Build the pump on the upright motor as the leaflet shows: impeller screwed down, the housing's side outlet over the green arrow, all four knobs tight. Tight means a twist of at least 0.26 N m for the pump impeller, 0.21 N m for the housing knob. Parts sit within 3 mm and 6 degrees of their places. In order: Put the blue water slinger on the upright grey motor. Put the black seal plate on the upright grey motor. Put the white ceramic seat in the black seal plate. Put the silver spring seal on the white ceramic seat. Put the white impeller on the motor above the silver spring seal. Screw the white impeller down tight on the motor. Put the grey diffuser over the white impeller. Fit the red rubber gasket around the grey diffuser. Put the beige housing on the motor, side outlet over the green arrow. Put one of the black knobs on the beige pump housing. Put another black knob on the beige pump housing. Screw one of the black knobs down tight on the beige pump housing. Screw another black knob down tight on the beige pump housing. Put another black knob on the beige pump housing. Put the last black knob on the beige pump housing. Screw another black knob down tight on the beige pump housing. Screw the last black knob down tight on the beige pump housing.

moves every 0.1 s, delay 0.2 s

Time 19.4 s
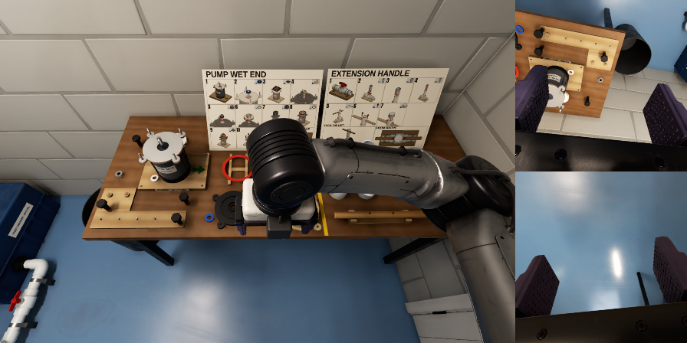C557 R508598289500600500600500503094e583583297 L388573287500600500400500497094e353563223

hold
L503504502
L507511504500501500500
L515522508500504500500
L523533512500507500500
L528540515500512500500
L530543516500516500500
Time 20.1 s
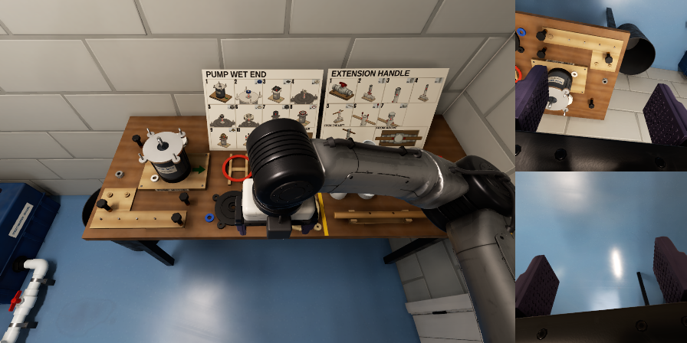C557 R508598289500600500600500503094e583583297 L392579290500600500400500500094e353563225

L530544517500519500500
L530544517500520500500
L530544517500520499500
L531544517501520499460e511513525
L531545517501520500460e513512527
